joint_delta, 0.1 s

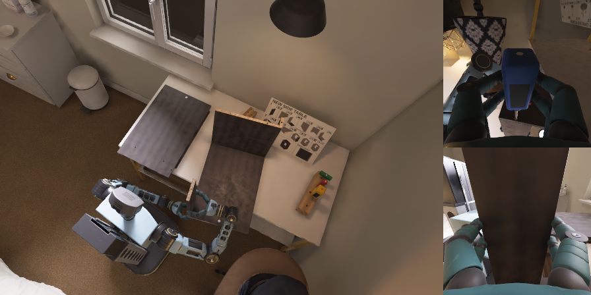R joints 28 59 15 109 -16 93 -131, 294 -243 907, -32 95 0, 95 32 0, 103, tips 18 -59 131, 19 60 132, -19 60 132, -19 -59 131. L joints 17 13 -75 100 3 14 -71, 289 -232 578, 18 -95 27, 98 18 -3, 34, tips 19 27 130, 19 -24 129, -19 -24 129, -19 26 132. Torso joints 301. Base. Camera 21 -468 2448, 37 17 -91, 57 -82 8

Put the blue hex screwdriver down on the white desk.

R477502526508491490507485t500552495i500424482m500424482r500575482 L488494500465495526493485t500459476i500552461m500551461r500444455 B500500500
